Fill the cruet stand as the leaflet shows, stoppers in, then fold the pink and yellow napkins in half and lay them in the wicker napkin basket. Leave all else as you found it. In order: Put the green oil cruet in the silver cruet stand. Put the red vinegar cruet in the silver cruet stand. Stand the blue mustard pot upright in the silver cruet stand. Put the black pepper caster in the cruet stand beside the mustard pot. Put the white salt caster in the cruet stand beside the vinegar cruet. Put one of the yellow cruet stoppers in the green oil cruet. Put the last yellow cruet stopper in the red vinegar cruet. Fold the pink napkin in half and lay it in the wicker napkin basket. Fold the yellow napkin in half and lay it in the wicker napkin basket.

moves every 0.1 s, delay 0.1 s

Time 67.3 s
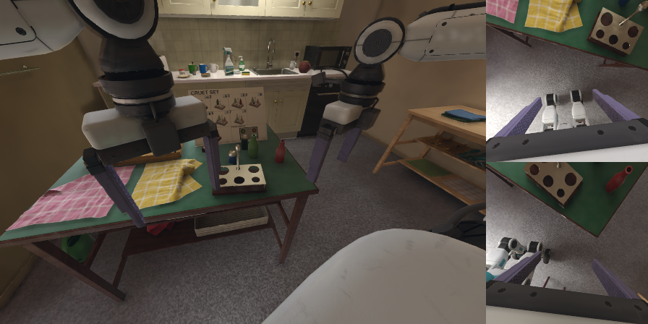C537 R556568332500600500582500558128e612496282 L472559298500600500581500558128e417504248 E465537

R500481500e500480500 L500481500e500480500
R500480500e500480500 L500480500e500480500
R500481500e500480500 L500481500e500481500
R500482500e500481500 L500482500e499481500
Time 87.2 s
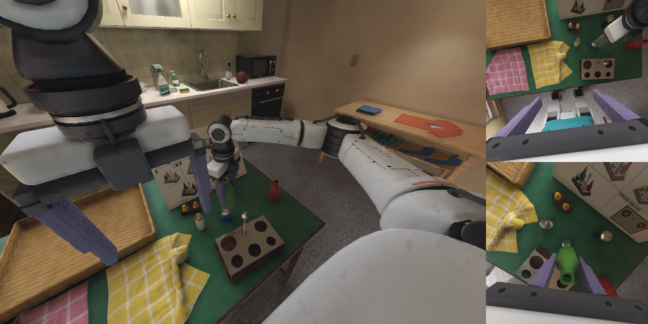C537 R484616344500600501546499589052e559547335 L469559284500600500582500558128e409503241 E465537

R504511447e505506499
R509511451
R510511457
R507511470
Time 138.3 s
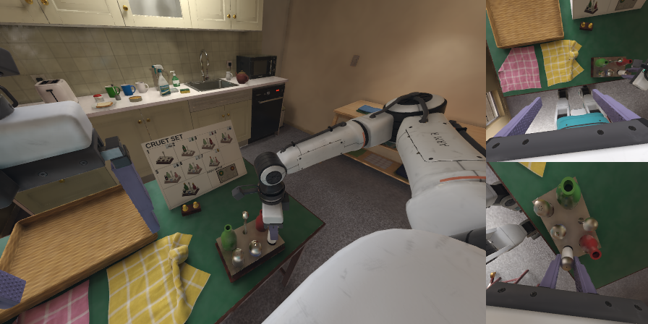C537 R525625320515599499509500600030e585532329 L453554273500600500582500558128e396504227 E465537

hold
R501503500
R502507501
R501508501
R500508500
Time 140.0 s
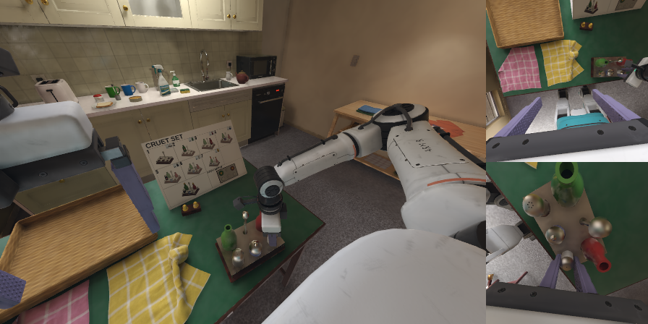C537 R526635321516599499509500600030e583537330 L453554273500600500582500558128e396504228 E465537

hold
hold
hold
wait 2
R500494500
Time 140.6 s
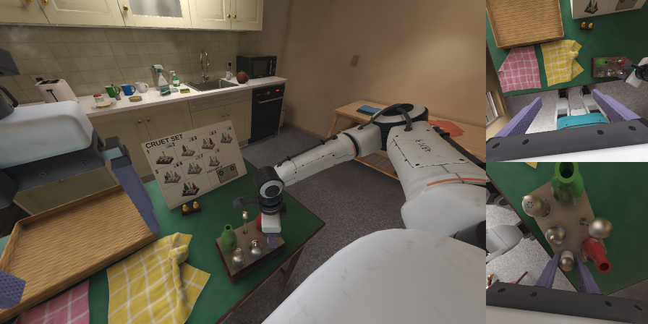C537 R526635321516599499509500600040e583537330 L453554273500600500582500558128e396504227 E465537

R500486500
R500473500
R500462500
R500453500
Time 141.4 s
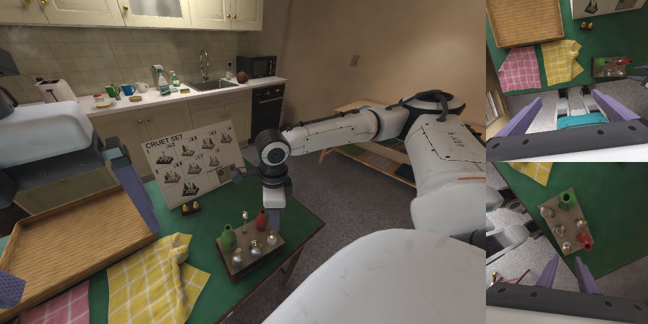C537 R521607322513599499510500599034e585528328 L453554273500600500582500558128e396504228 E465537

R451495520501503508500
R449501521501503509500
R448502522502504509500
R448501522502504510500
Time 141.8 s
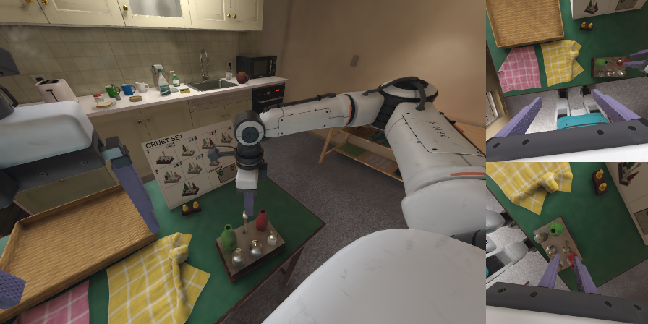C537 R500604331501600500515500599034e571526333 L453554273500600500581500558128e396504227 E465537

R448501522502504510500e473499506
R448502523502504510500
R448503523502504510500
R450508522502504510500
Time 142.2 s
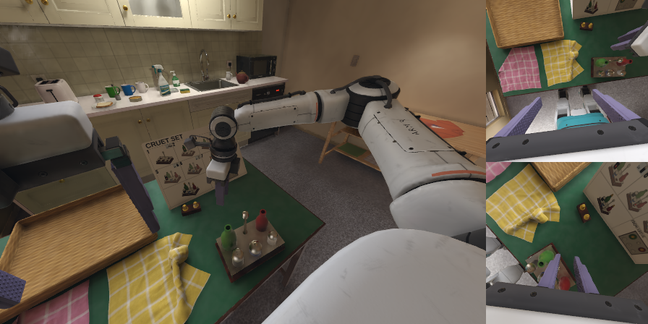C537 R477605341488599503521500598034e558527335 L453554273500600500582500558128e396504228 E465537

R451514522502504509500
R454523520502503507500e467514501
R458530518502501505500e465516499
R463535517502501504500
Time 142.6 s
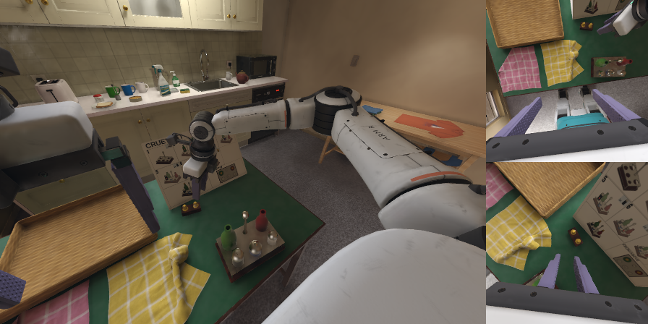C537 R457612350477597505526501597034e543533336 L453554273500600500582500558128e396504227 E465537

R466539516502501504500
R470538514502501503500
R474534512501501503500
R481524509
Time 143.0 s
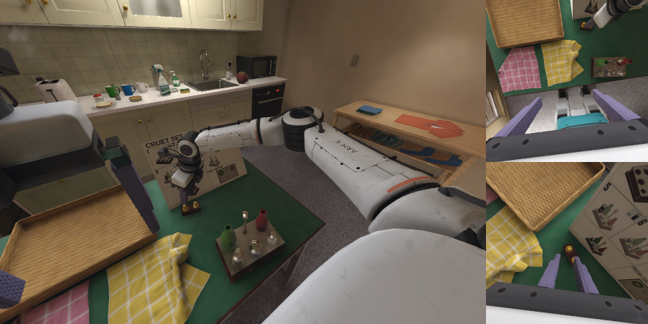C537 R442628356473596507527500596034e529544333 L453554273500600500582500558128e396504227 E465537

R489516506501501502500
R495508503
hold
hold
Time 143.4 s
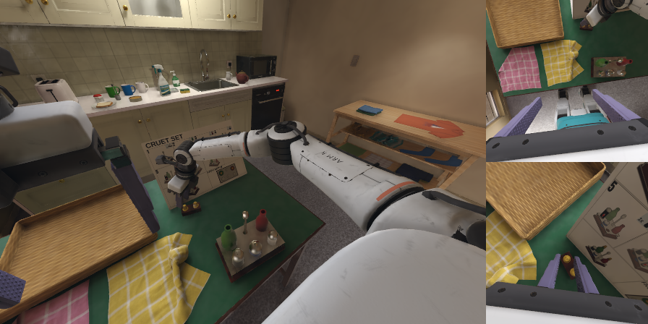C537 R438633358471596508528501596034e526547331 L453554273500600500582500558128e396504227 E465537

hold
hold
hold
R500505501
R500511501500500499496
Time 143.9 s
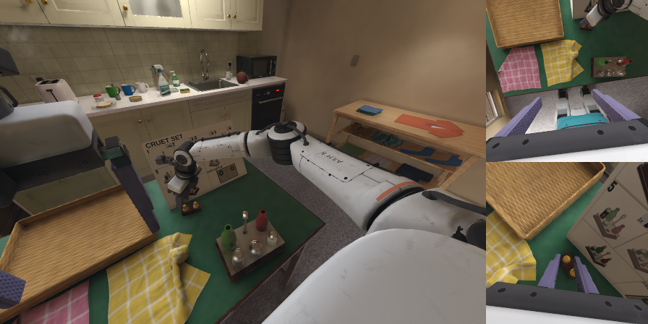C537 R438634358471595508528500596034e526548331 L453554273500600500582500558128e396504228 E465537

R500517500
R499520500e493508496
R500517500
R500511500
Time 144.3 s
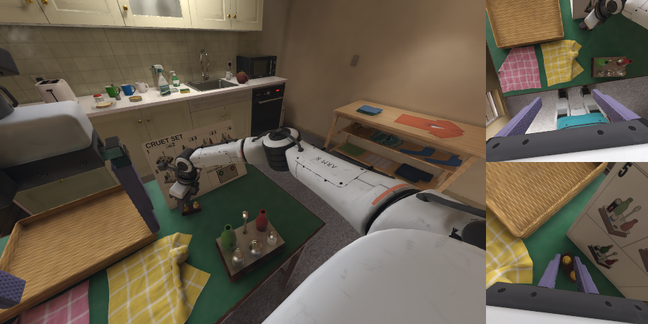C537 R438642359472596508528500596030e523552330 L453554273500600500582500558128e396504227 E465537

R500506500
hold
hold
R500500499500500500492
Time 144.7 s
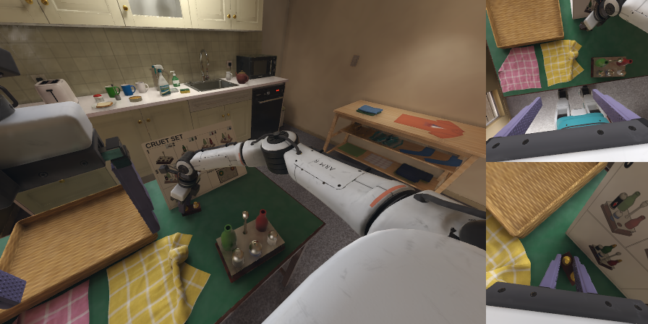C537 R438643359472596508528500596030e523553329 L453554273500600500582500558128e396504227 E465537

hold
R500500500500500500492
hold
R500500500500500500493
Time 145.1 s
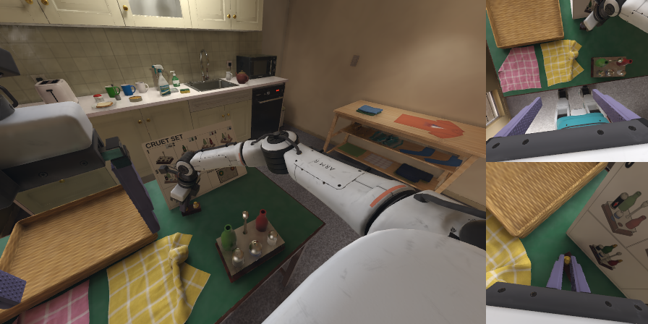C537 R438643358472596508528500596015e523553329 L453554273500600500582500558128e396504227 E465537

hold
R500500500500500500494
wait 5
R500494500
R501486500
R506476496500498500500
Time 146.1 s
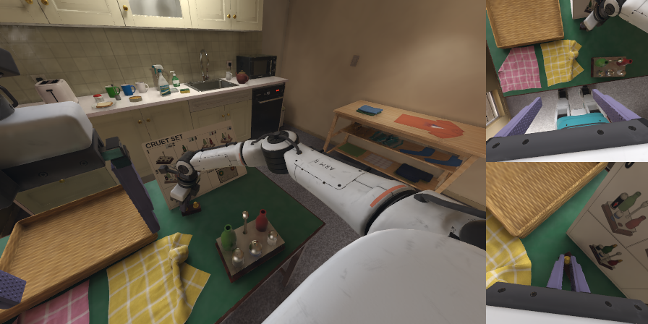C537 R438642358472596508528500596015e524551330 L453554273500600500582500558128e396504227 E465537

R512469490500495500500
R521465483500491500500
R528466477499488500500e537475511
R531467474499486500500
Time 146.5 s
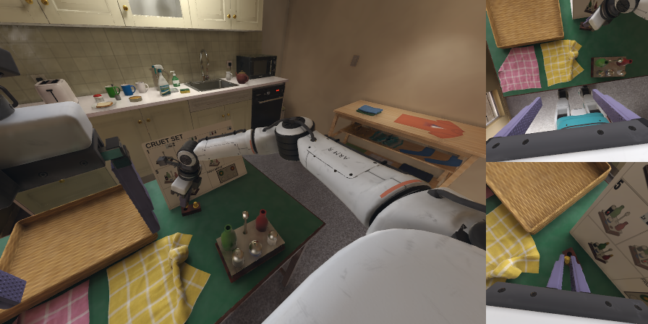C537 R444628353471595506518499598015e537541335 L453554273500600500582500558128e396504227 E465537

R532467473499486499500
R532467474499486499500
R532467474499486499500
R534470472499486499500e534485498
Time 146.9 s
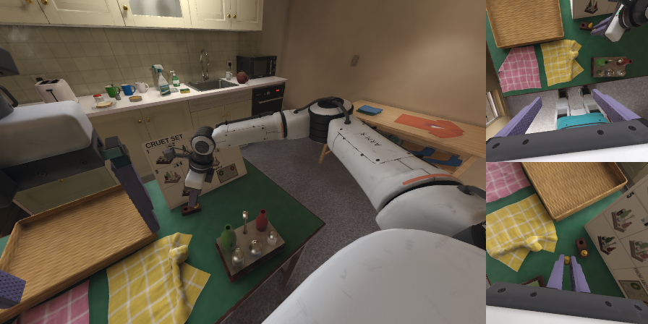C537 R458613342470595500498500600015e554534336 L453554273500600500582500558128e396504227 E465537

R535474471499487499500e535486496
R538482470499488499500e538491494
R540491468499489499500
R537501470500491500500
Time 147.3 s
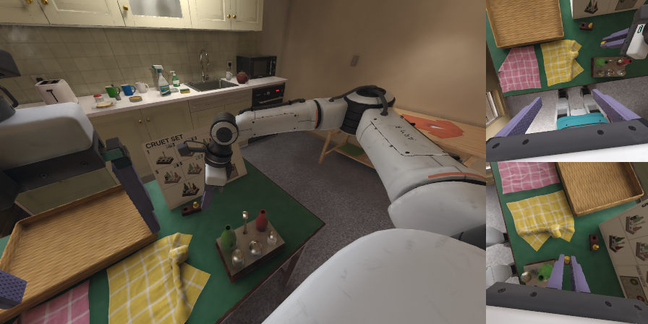C537 R474603329471596494479500598015e570530334 L453554273500600500581500558128e396504227 E465537

R532507474500493500500
R523509481499496499500
R514507489499498499500
R506504495
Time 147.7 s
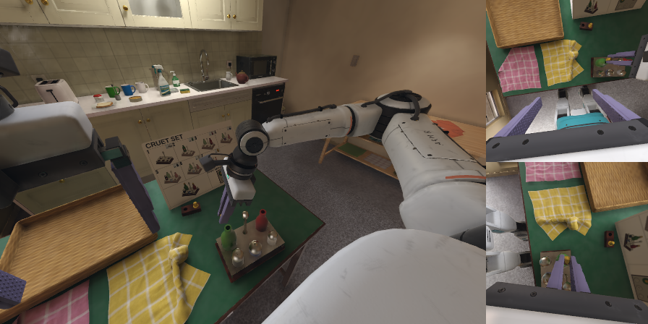C537 R486606319472596492471500596015e580532331 L453554273500600500581500558128e396504227 E465537

hold
R500500500
hold
hold
R500500500500499500500
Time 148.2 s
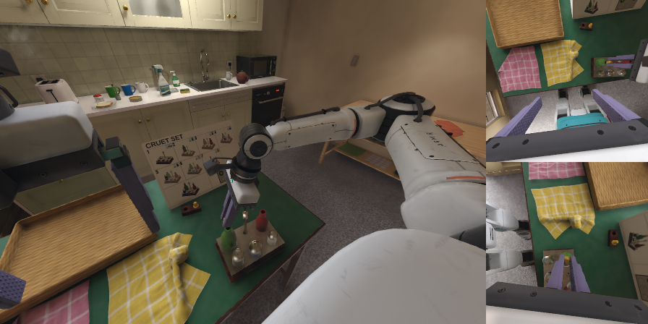C537 R487606318472596491470500596015e580532331 L453554273500600500581500558128e396504227 E465537

R500502500
R501506501
R502508501
R501508501
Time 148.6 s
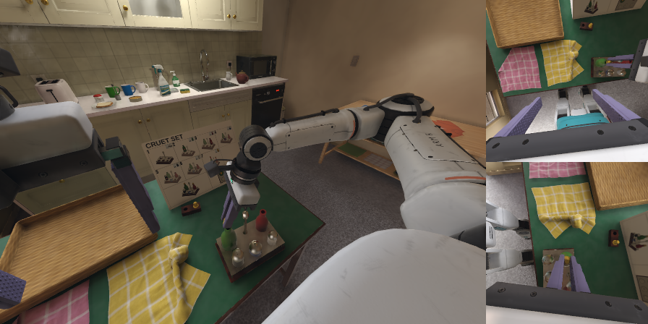C537 R488608318472596491470500595015e581533331 L453554273500600500582500558128e396504227 E465537

R500509500
R500510500
R500509500
R500507500
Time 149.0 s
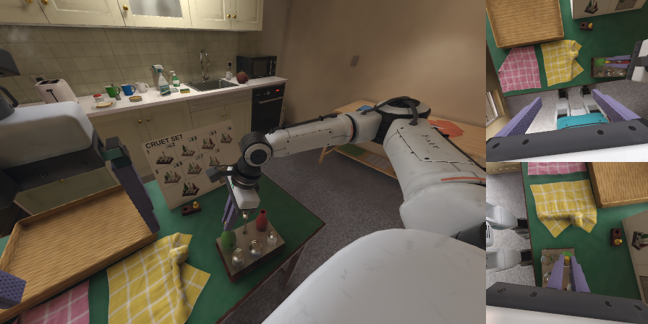C537 R488613318472596491470500595015e580535331 L453554273500600500582500558128e396504227 E465537

R500505500
hold
hold
R500501500500500500510
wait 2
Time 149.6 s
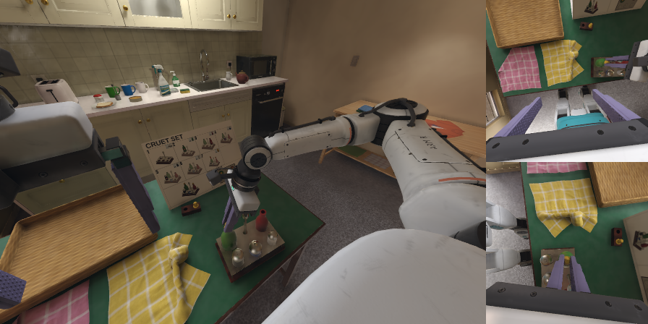C537 R488614318472596491470500595015e580535331 L453554273500600500582500558128e396504228 E465537

hold
hold
hold
R500494500e500494500
R500486500
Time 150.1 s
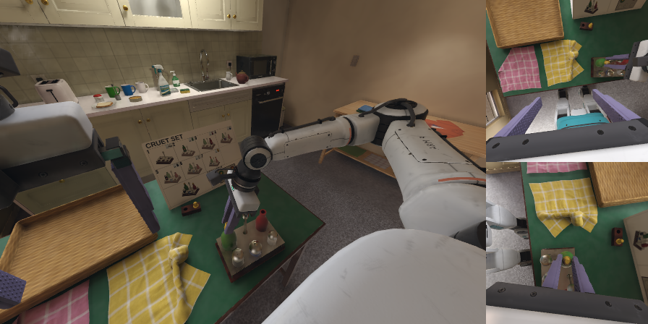C537 R488614318472596491470500595025e580535331 L453554273500600500582500558128e396504228 E465537

R500475501
R497470504500501500509
R486482516500507498500
R474501528500512497500
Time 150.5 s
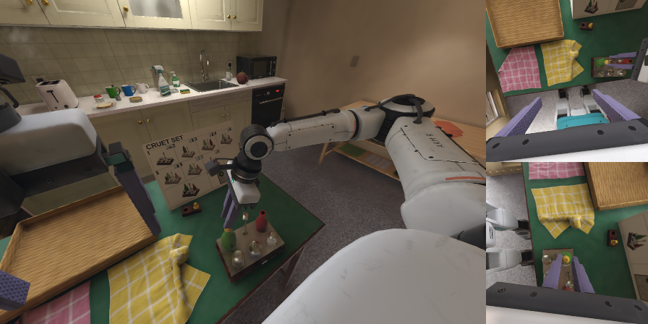C537 R486604320472596492472500596025e578532331 L453555273500600500582500558128e395505228 E465537

R469515533500515496500e463497510
R469522534500516496500
R470523534501517496500
R470524534501517496500
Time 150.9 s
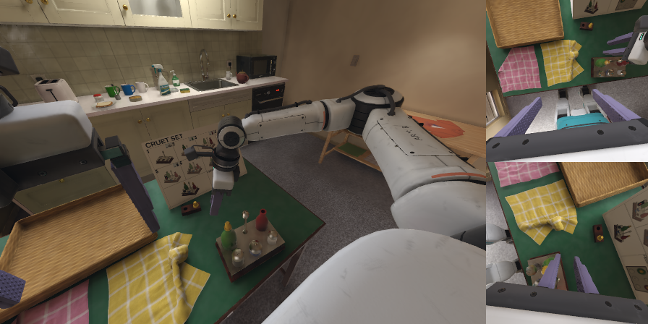C537 R473609334477597497494502600034e560531335 L453553273500600500581500558128e396504227 E465537

R471526534501516496500
R471527533501516497500e457510500
R471528532501512498500
R472529531501508498500
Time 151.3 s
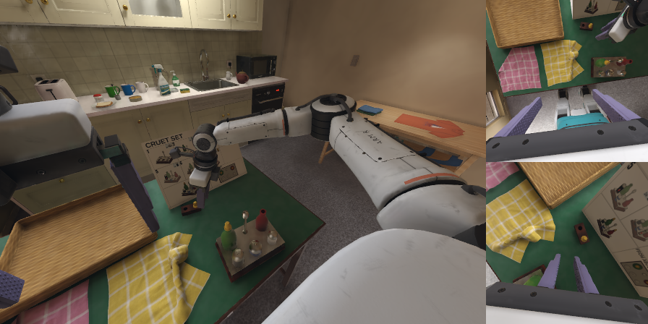C537 R460621349483599502518501598034e541536335 L453554273500600500581500558128e396504227 E465537

R475528528500506499500
R478525525501505500500
R484518518501503500500
R490511510501502500500
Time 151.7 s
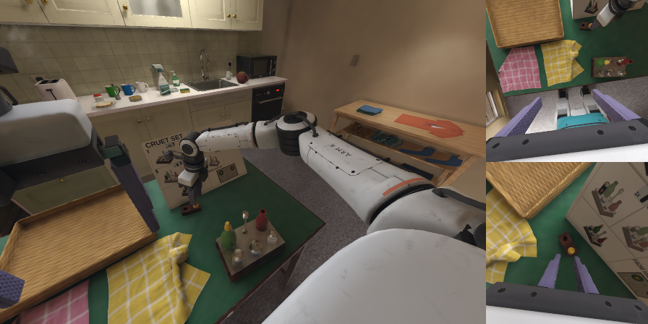C537 R450632360486599503527501596034e526545332 L453554273500600500582500558128e396504227 E465537

R496505505
hold
hold
hold
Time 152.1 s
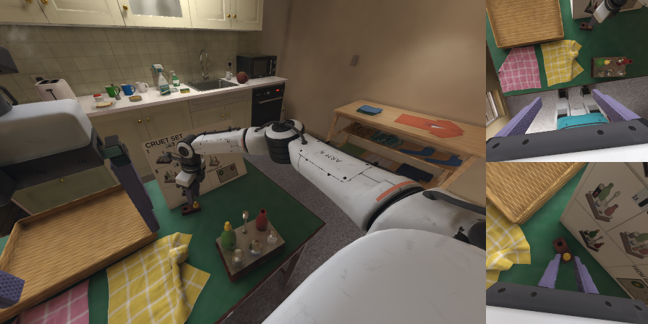C537 R448634362486599504528500596034e525546331 L453554273500600500582500558128e396504227 E465537

R500506500
R500512500500500500496
R500517500
R500518500
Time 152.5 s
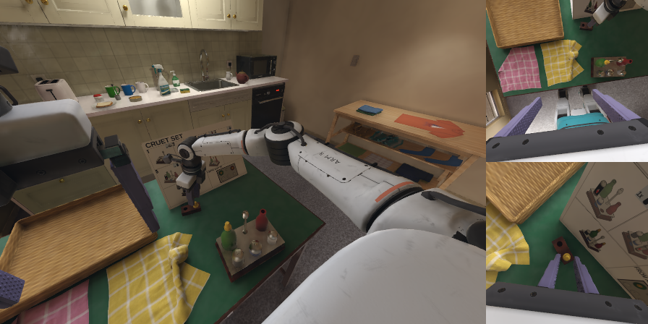C537 R448637362486599504528500596034e524549330 L453554273500600500582500558128e396504227 E465537

R500516500e494506497
R500512500
hold
R500502500
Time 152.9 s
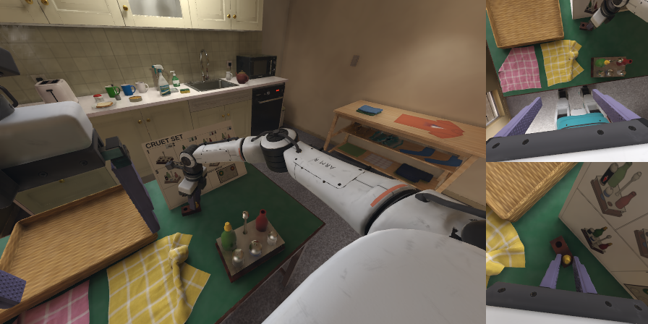C537 R448644362486599504528500596030e522552329 L453554273500600500582500558128e396504228 E465537

hold
R500500500500500500492
hold
hold
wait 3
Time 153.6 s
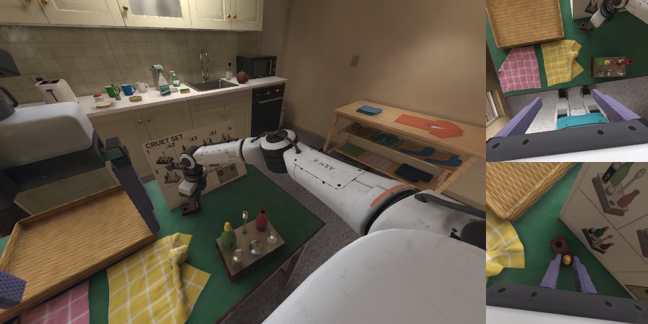C537 R448644362486599504528500596030e522552329 L453554273500600500581500558128e396504227 E465537

hold
R500500500500500500492
hold
R500500500500500500493
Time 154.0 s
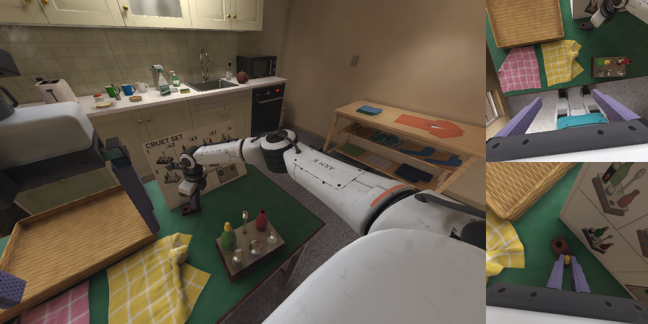C537 R448644362486599504528500596015e522552329 L453554273500600500582500558128e396504227 E465537

hold
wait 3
R500493500
R501485499
R510474496
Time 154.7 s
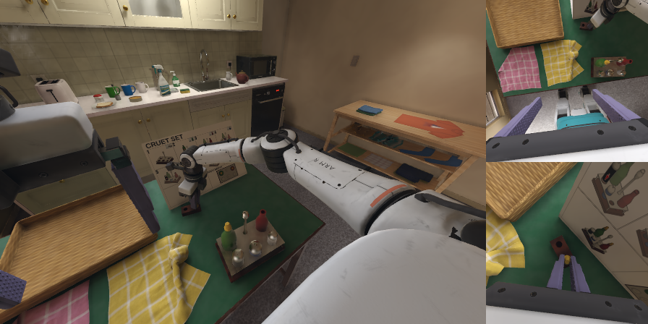C537 R448642362486599504528500596014e523550330 L453554273500600500582500558128e396504227 E465537

R521467492500498499500
R533466488499496500500
R540468484499496500500e549474511 Le500500500
R544469482499496499500e551475506
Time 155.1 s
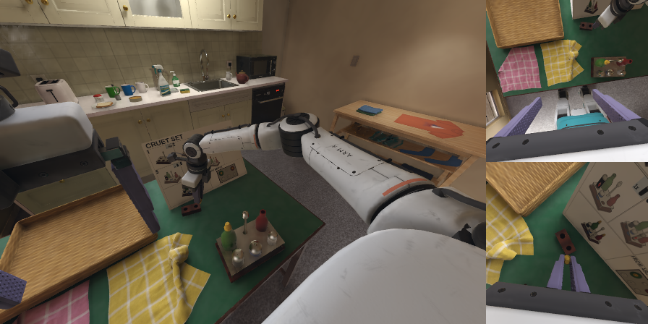C537 R459628358485599504524500597014e541539336 L453554273500600500582500558128e396504227 E465537

R544469481499495499500e549479502 Le500499499
R544469481499495499500e550482498
R545469482499496499500
R547473481499496499500
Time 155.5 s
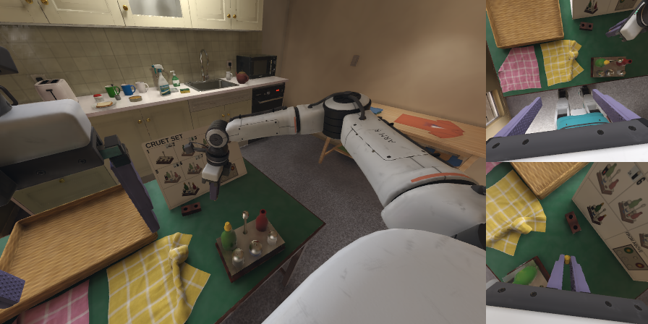C537 R478614350485599503518499598014e563531335 L453554273500600500582500558128e396504227 E465537

R547476481499495499500
R549485480499496499500
R551494480499497499500
R549503481499497499500e546506478
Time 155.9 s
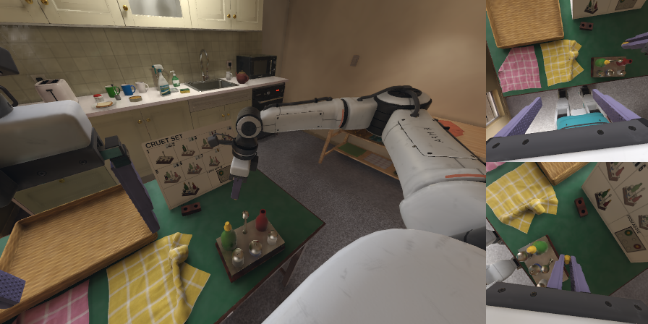C537 R499605341485599502512499599014e586531328 L453554273500600500582500558128e396504227 E465537

R543509482
R531509487499499499500
R519507492499499499500
R509504497
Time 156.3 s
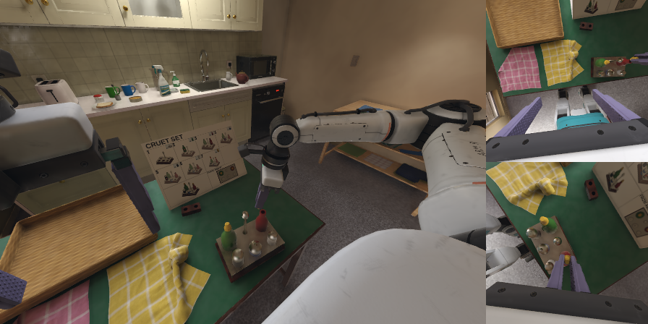C537 R515609335485599501509500600014e599534320 L453554273500600500582500558128e396504227 E465537

hold
hold
hold
R500504501
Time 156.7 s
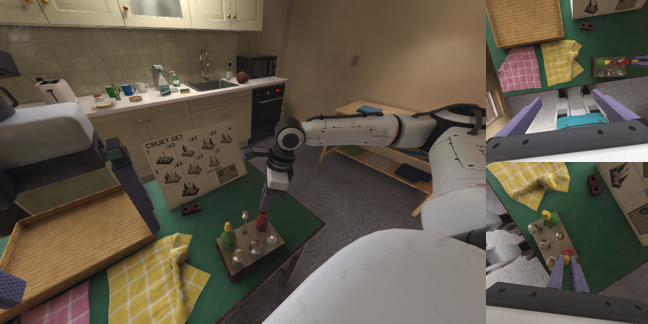C537 R517609334486599501509501600014e600535320 L453554273500600500581500558128e396504227 E465537

R501508502
R501509502
R501508501500500501500
R500508500
